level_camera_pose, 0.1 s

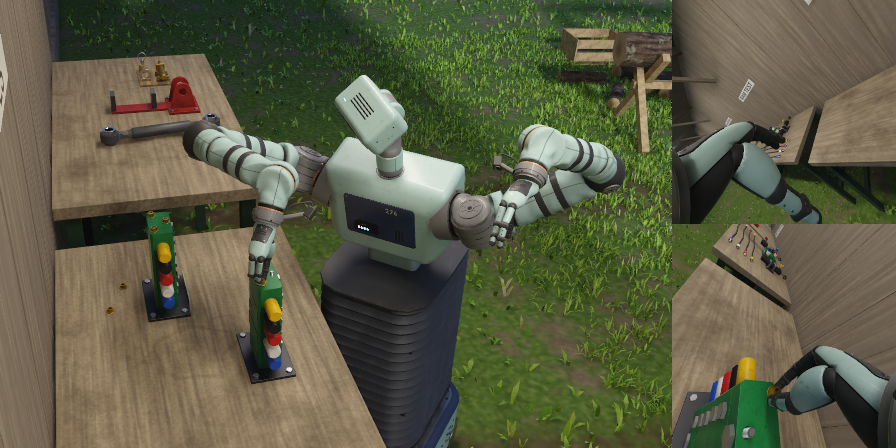R -116 922 1335, -3 100 0, -35 -1 -94, 2, tips 12 29 105, 13 49 106, 5 38 59. L 346 758 1261, -15 94 -30, 43 33 84, 81, tips 13 11 103, 20 -88 105, 5 -90 105. Base. Camera 1157, 2 51 86, 100 -4 0
R471730584497600500465499406002t500500500i500500500m500500500 L586689565485594470543533584081t500500500i500500500m500500500 B500500500

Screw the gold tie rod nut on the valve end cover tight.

R471730584497600500465499406008t501496499i499505499 L586689565486594470543533584081i500498499
